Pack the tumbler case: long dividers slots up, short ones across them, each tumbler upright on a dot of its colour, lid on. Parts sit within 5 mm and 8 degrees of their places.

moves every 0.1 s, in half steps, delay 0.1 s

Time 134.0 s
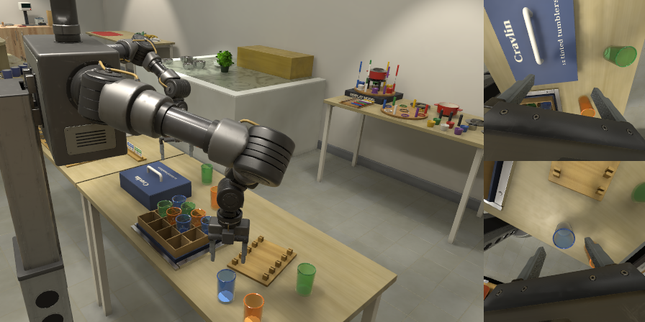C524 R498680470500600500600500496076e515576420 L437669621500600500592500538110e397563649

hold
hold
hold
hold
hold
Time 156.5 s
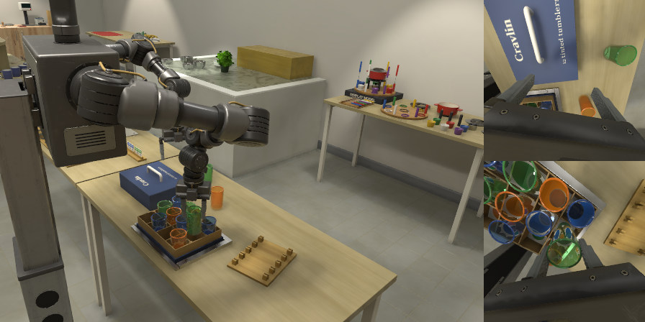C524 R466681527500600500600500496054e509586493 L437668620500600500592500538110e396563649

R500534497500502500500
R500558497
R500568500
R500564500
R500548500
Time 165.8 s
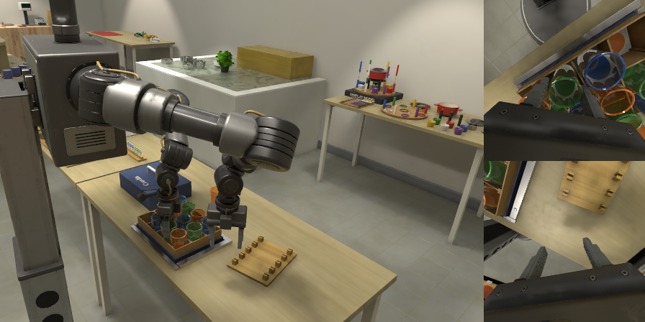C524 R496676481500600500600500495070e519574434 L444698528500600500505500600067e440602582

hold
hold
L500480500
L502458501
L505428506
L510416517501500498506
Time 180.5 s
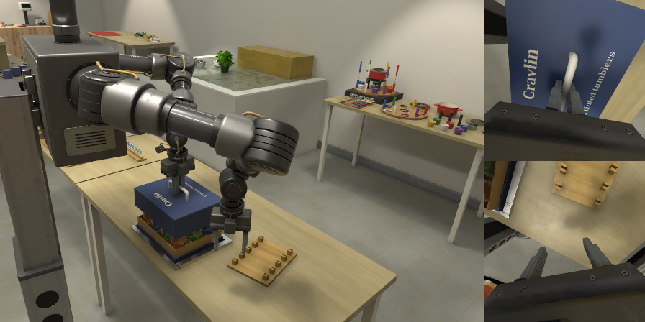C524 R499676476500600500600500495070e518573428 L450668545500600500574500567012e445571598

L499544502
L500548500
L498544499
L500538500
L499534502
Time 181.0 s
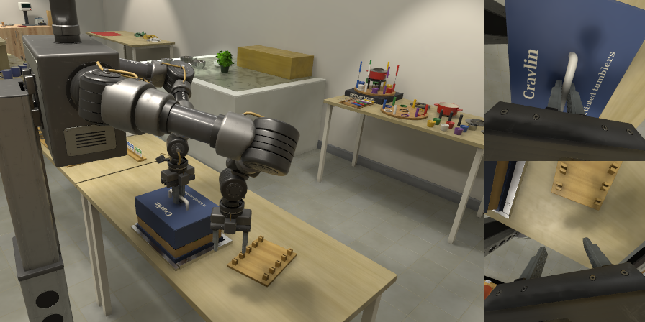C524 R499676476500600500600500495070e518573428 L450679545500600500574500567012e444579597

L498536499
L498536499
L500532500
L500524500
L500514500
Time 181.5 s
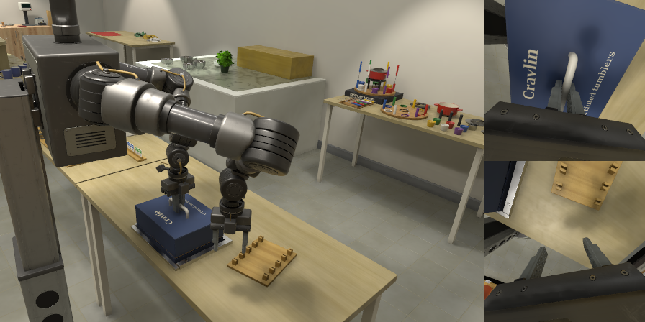C524 R499676476500600500600500495070e518573428 L450687545500600500574500567012e442585596

hold
L499506502500498500533
L499504502
L499500502
hold
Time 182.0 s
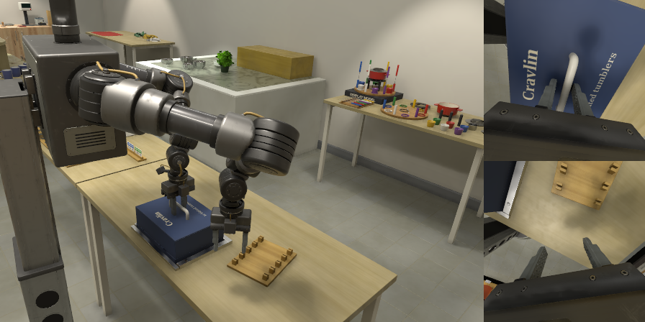C524 R499676476500600500600500495070e518573428 L450689545500600500574500568038e442587596

L500496500
hold
hold
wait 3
L500484500500500500536
L497464500
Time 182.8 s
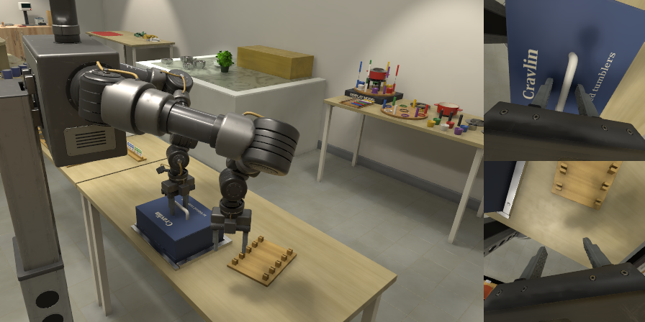C524 R499676476500600500600500495070e518573428 L450688545500600500573500568045e442586596

L496438502
L489420504
L468416513
L443424523
L424436531e492450534
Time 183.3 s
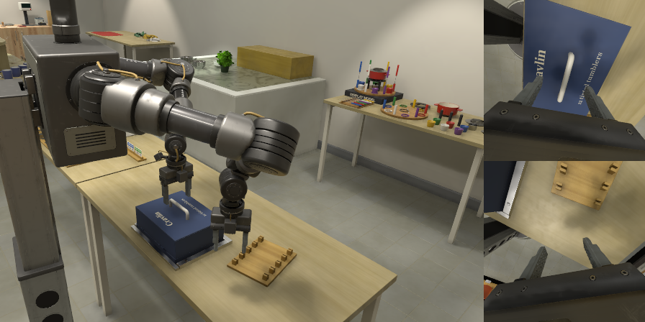C524 R499676476500600500600500495070e518573428 L448673546500600500574500568081e443576599

L418444536
L421450536
L427458531
L448470519e497470510
L469482512e501472498
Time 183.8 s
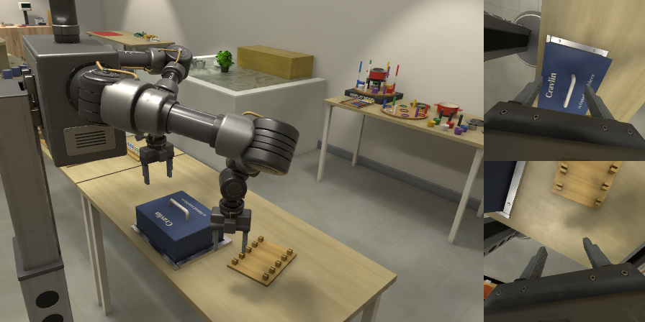C524 R499676476500600500600500495070e518573428 L430660553501600500574500568081e441566607

L482490507e505472494
L489494504e506474495
L493496502
hold
hold
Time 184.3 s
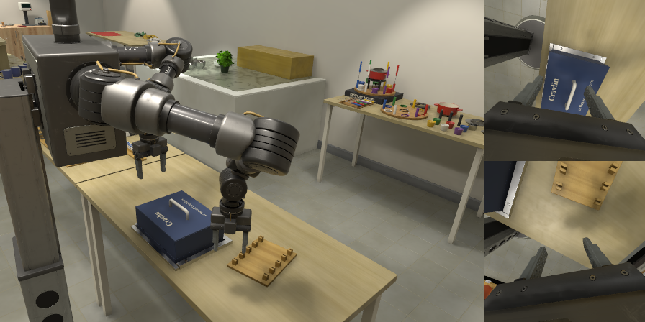C524 R499676476500600500600500495070e518573428 L425657555500600500573500568081e442559606

hold
hold
hold
hold
hold
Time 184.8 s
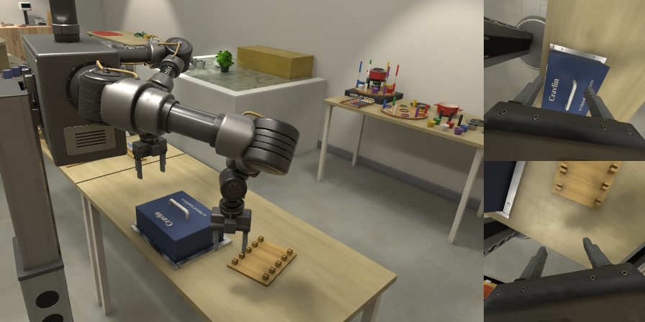C524 R499676476500600500600500495070e518573428 L425657555500600500573500568081e442560606

hold
hold
hold
hold
hold
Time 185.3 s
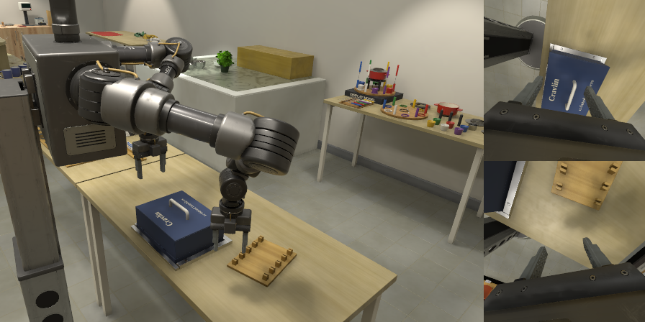C524 R499676476500600500600500495070e518573428 L425657555500600500573500568081e442560606

done
